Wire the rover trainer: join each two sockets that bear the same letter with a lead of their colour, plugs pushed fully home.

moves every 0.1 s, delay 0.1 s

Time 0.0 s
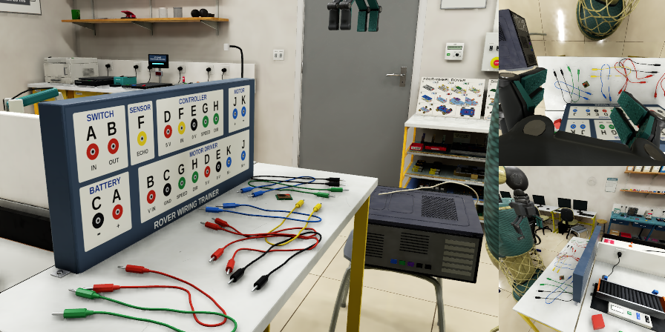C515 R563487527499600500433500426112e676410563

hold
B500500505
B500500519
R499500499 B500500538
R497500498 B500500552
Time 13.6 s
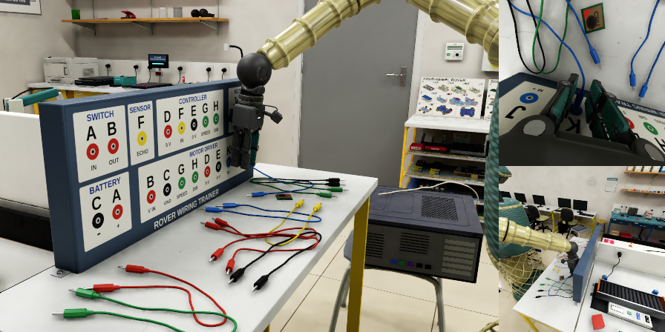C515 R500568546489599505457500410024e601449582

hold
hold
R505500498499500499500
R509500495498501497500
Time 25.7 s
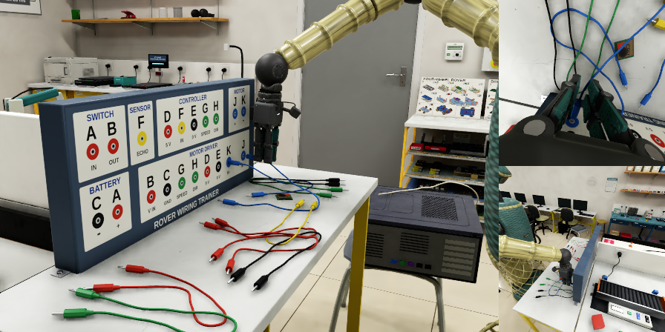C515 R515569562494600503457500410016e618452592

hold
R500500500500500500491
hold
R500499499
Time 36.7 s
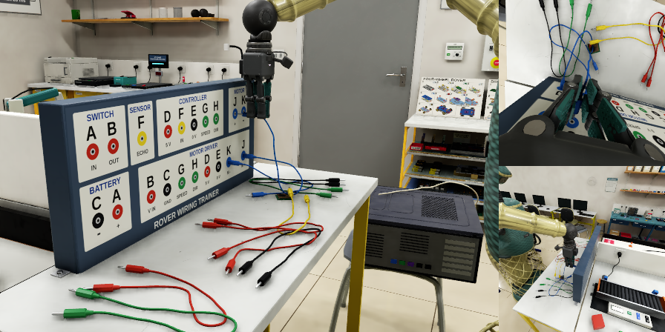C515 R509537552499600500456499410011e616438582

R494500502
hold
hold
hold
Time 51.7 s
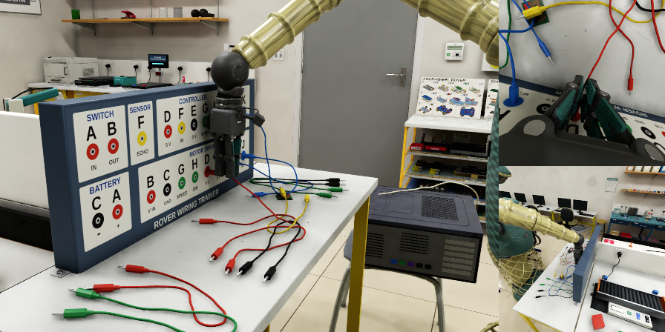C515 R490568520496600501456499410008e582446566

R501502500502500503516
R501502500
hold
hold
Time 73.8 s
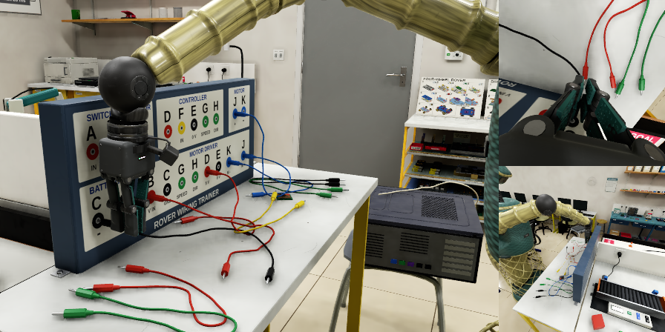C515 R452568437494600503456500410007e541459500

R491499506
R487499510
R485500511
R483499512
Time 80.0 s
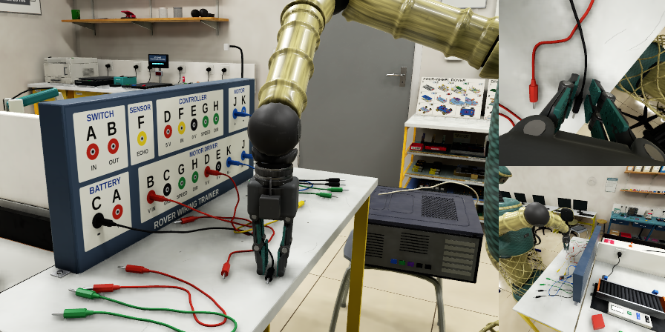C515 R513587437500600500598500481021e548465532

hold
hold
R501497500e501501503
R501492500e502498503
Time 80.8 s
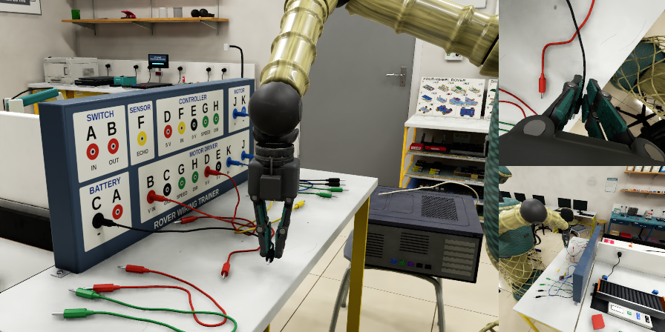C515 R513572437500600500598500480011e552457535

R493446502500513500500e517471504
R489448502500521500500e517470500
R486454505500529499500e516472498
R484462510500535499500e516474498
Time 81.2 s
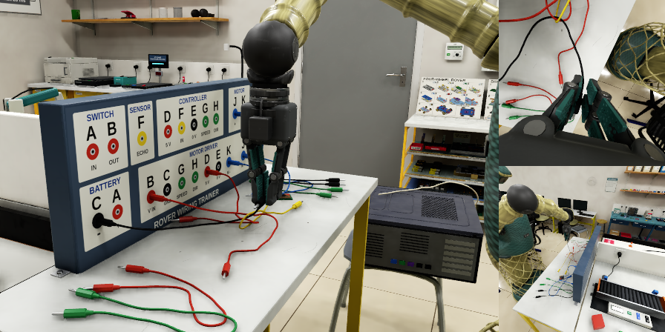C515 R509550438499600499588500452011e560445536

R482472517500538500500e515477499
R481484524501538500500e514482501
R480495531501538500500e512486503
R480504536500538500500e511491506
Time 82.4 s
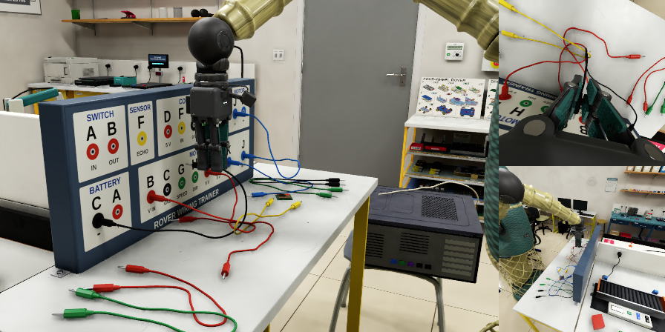C515 R483554478500600499459499409011e567438540

R483531509501503501500e484520498
R487528506501501501500
R491521504
R494513502
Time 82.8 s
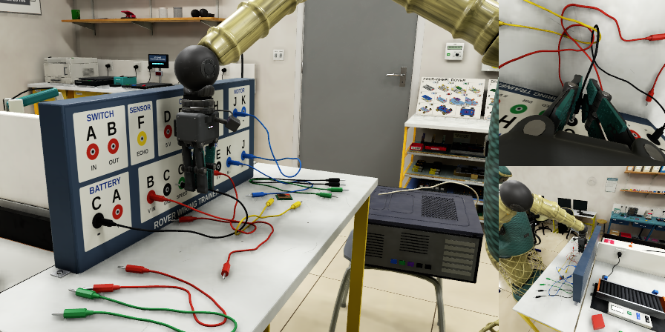C515 R477566481499600500456500410011e561446539

R496506502
hold
hold
hold
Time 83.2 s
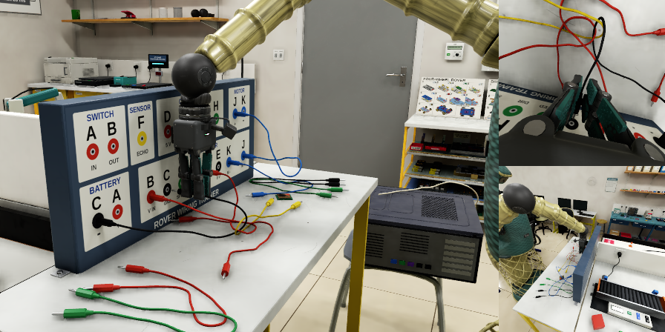C515 R476568482499600500456499410011e560447539

hold
R498501500
R496502501500501500500
R493502503
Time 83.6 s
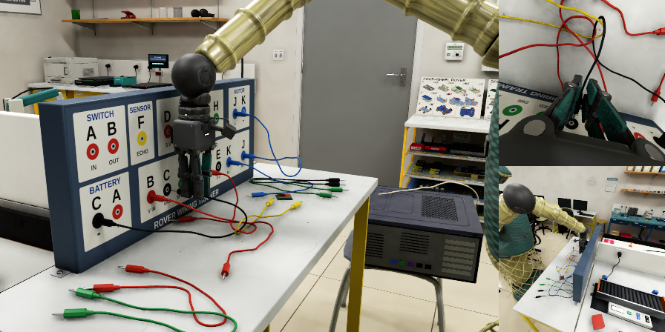C515 R475568482499600500456499410011e560447538

R491501504500501500500
R492500504
R494500503
R494500503
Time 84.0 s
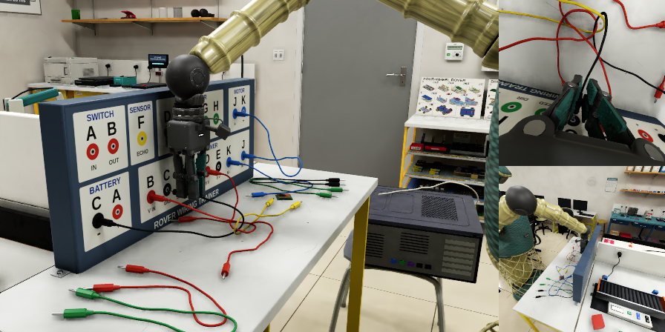C515 R473569483500600500455500411011e558449538

hold
hold
R497500501
R500500500e502499502
R502499499501500502500
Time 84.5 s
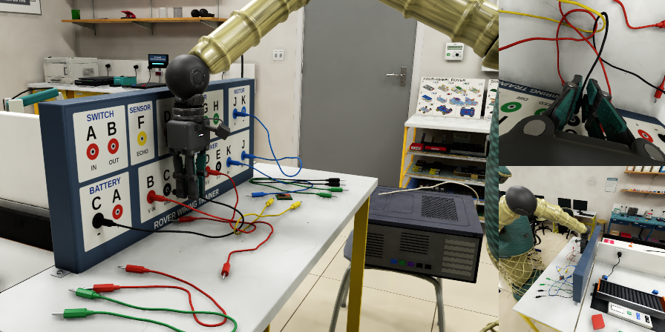C515 R473569483499600500455500411011e559449538

R503499499501501502500
R500498500501501502500
R495499502
R493500503
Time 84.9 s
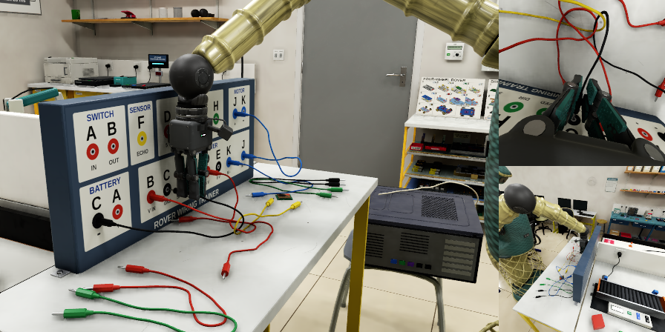C515 R473568483497600501454500411011e559447538

R494500503
hold
hold
R497500501
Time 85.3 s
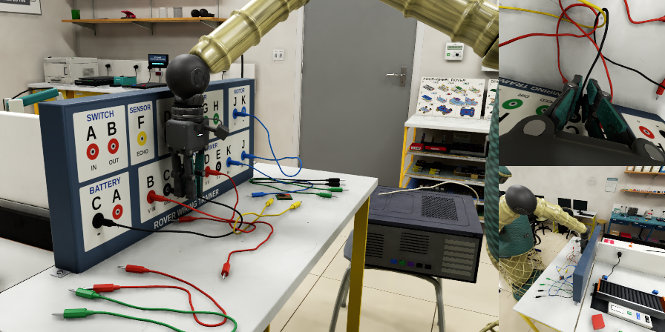C515 R472568484497600501454499411011e559448538

R496500502500500501510
R496500502500500501505
R498500501
hold
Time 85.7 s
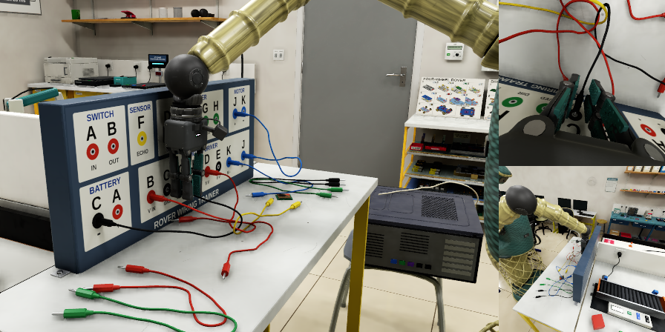C515 R470569484497600501454499411016e559448538

R502499499
R505501498501499501500
R509502496501498502500
R511502495501498502500
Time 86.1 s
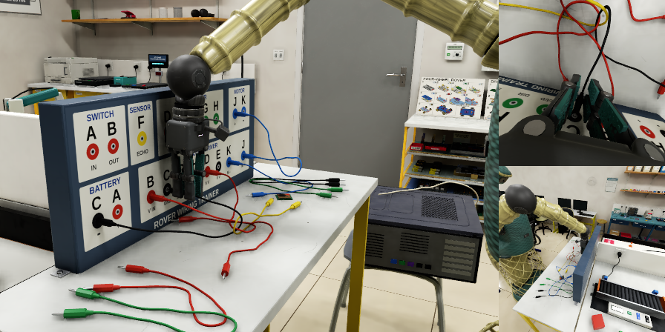C515 R472569483495600501455499411016e559447537

R510501496
hold
hold
hold
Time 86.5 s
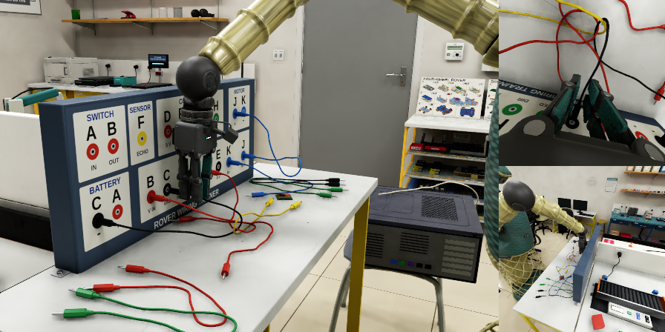C515 R475569482494600502456499410016e560445536

R501500500500500500491
hold
hold
hold
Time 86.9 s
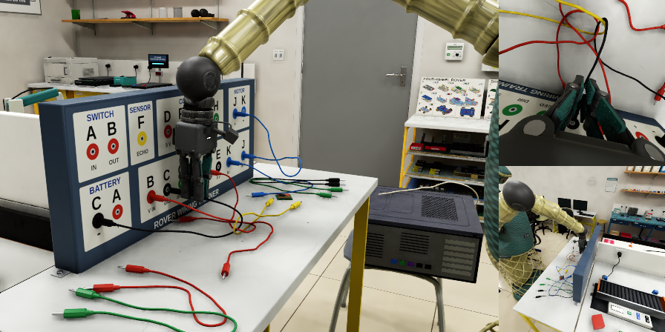C515 R475569482494600502456499410006e560445537

R499499500e500502502
R498498501e500503503
R496498502
R493497502
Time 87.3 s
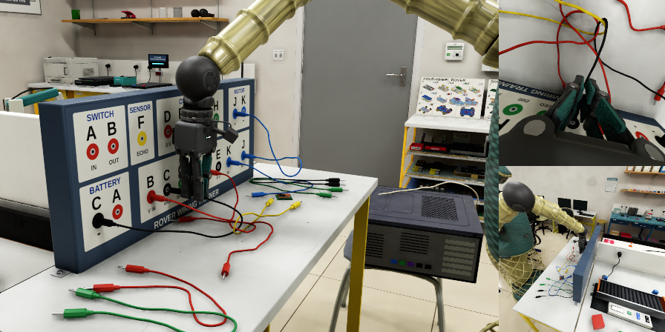C515 R475569483495600502456499410007e560446537

R491498503
R491501505
R492502506
R491500506
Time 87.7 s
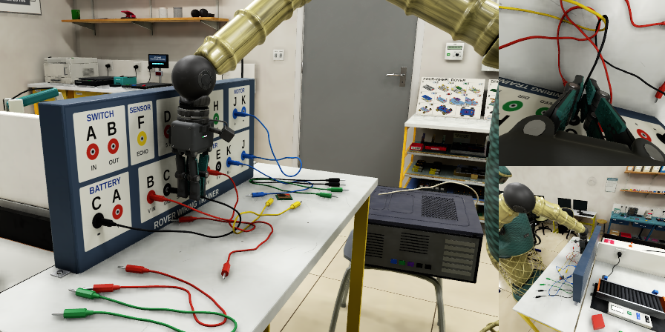C515 R473569483495600502456499410008e560447537

R488499507
R484498509
R482498511501500502500
R484498510
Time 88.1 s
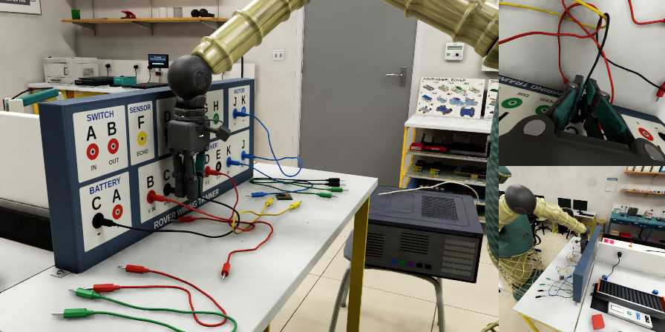C515 R472569484497600501457500410008e559449538

R484498511
hold
R486498509
R491499506e502495499
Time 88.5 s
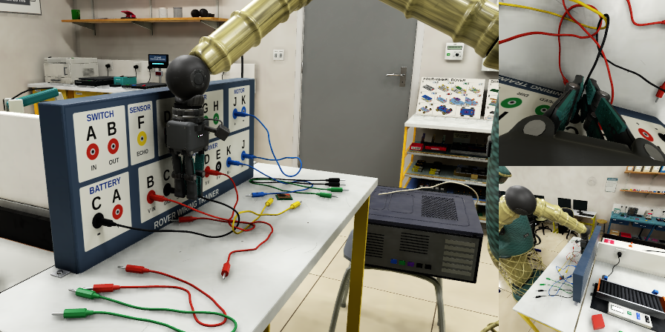C515 R472569484498600501457500410008e558449538

R495499503e503494499
R499500501
R501500500501501503516
hold
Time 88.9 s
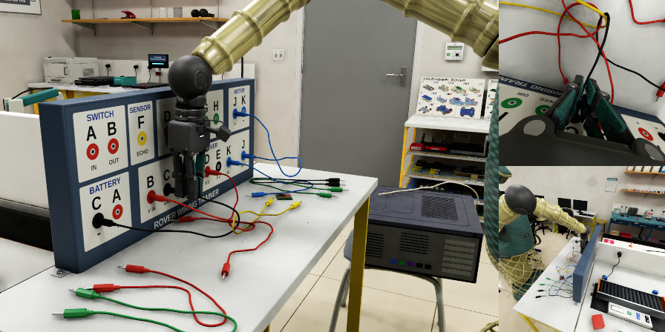C515 R472569484495600501456499410008e559447538

R500499501501500501500
R500499500
R500500499
R500500498
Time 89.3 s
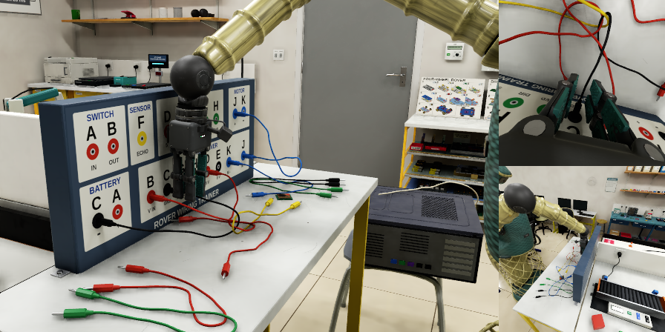C515 R472569484494600502457499410024e560447537

R500500500
hold
hold
R503489498
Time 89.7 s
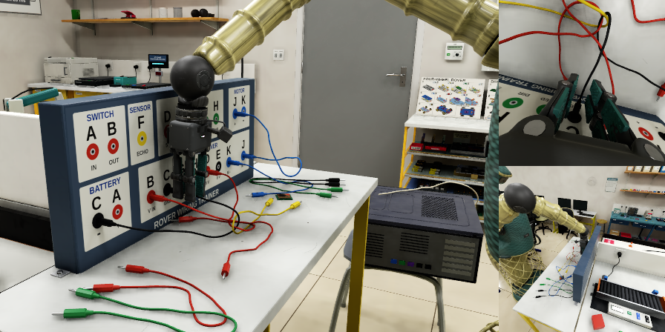C515 R472569484494600502457499410024e560447537

R506477496
R511466494e515480503
R516463491500498500500e517479505
R518468489500491500500e516482506
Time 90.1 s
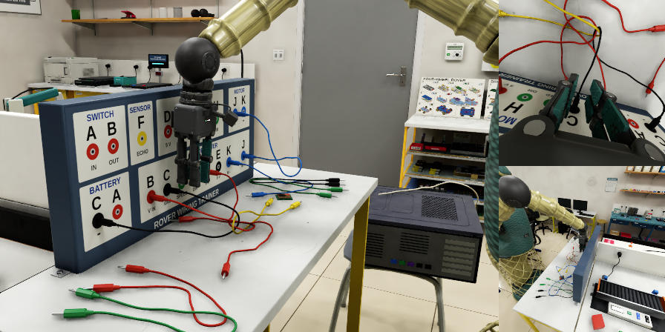C515 R476556481493600502458499409024e565439538

R519476485500482499500e513490508
R518482482500473498500e508498510
R517484480500466498500e505504512
R515485480500462499500e503507512
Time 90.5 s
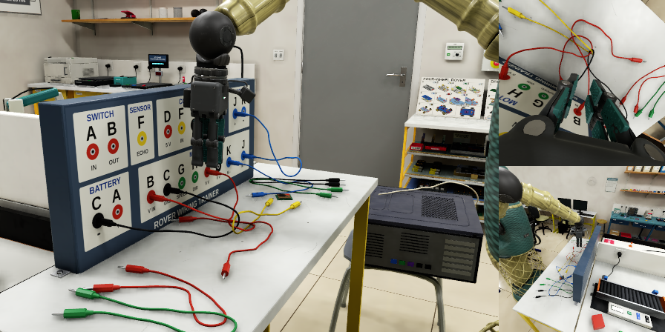C515 R484547474494600500494500400024e570436542

R513486479500462499500e500509510
R511486478500461498500e497510508
R509486478500461498514e495510505
R508486477500461499500e494511502
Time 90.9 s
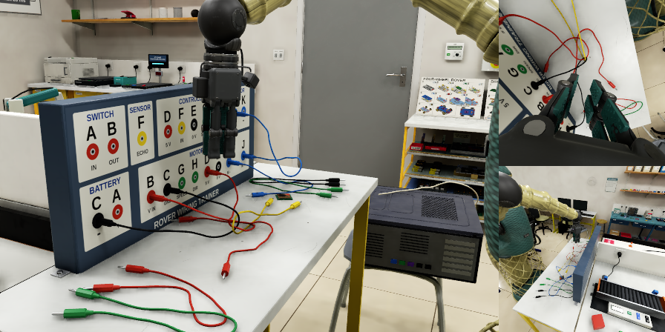C515 R490541465497600498551500414025e569440545

R507486477501461499500e492510499
R505486476501461499500e490510496
R504486474501462499500e489509493
R503489475501465499500e489509492
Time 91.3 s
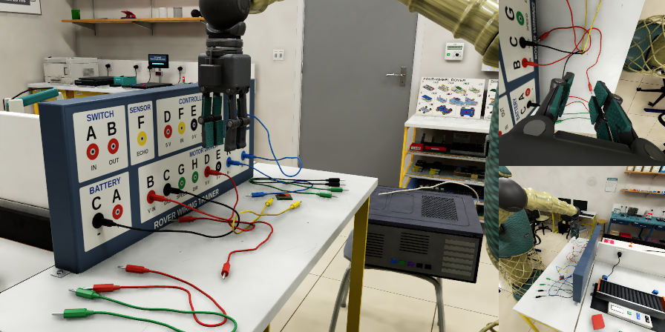C515 R492535454499600499590501456038e565444544

R503494478500470500500e489509492
R502508483500477500500e488511493
R501522489500486500500e488514494
R500536494500493500500e487519497
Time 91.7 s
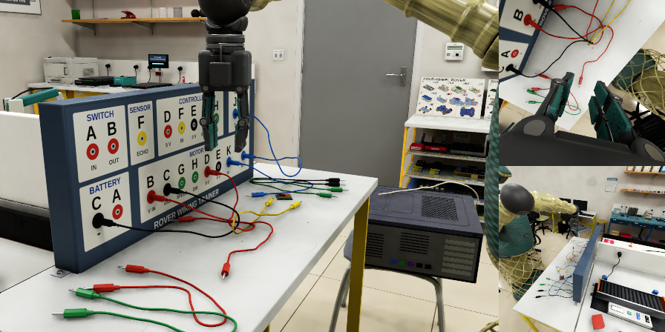C515 R493538447499600500599501490038e560449541

R501547497e486522497
R501551499e487523498
R500552500500500500500e487524498
R500550500e487524497
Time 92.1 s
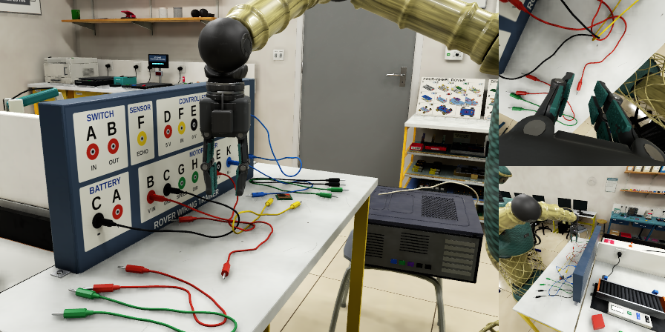C515 R493559446500600500600500492038e554459539

R500546500e488523497
R501541499e490521497
R500533500e492517497
R500520500
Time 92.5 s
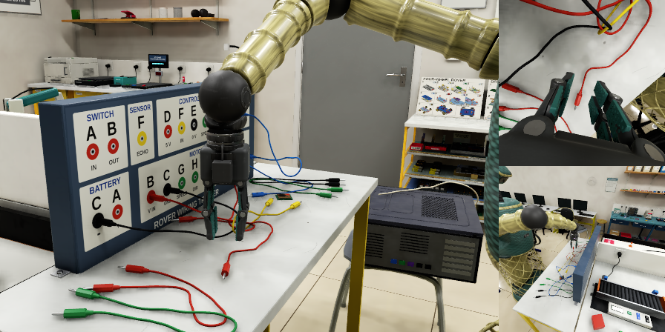C515 R493577446500600500600500492038e549468538

R500512500
R500505500
hold
hold
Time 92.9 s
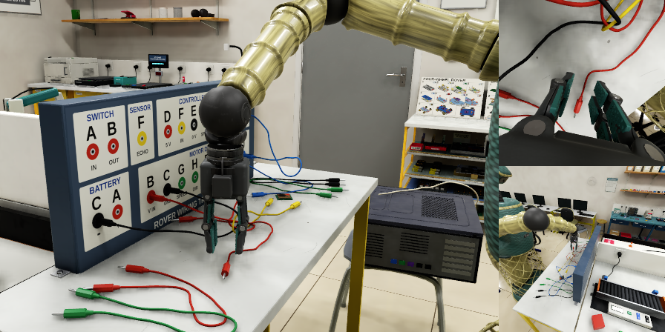C515 R493581446500600500600500492038e549470537

R501501497500500500483
R501504494
R502508491500499500500
R502511490
R501511493
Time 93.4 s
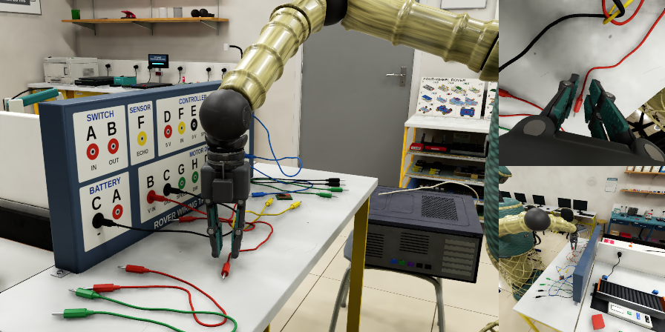C515 R493583443500600500600500493021e547471534

R501510497e497508499
R501507499
R501503500500500500479
R500500500
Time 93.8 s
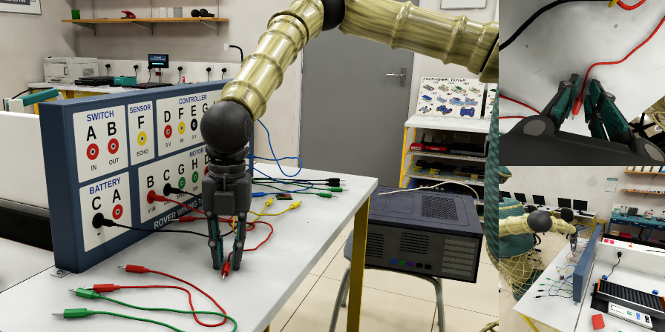C515 R494587442500600500600500493021e546473534

hold
hold
hold
R500495499
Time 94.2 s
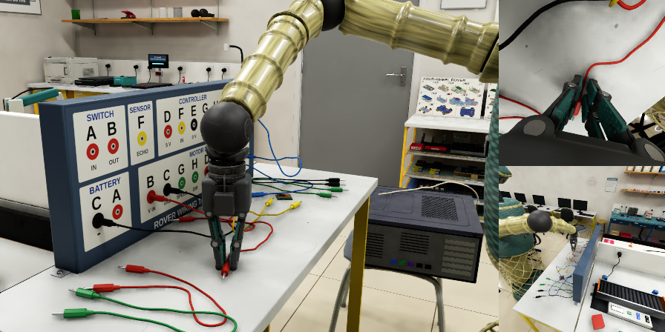C515 R494587442500600500600500493011e546473534

R500487499
R500472500e507485504
R500458501500501500500e511479507
R498449502500506500500e513473506
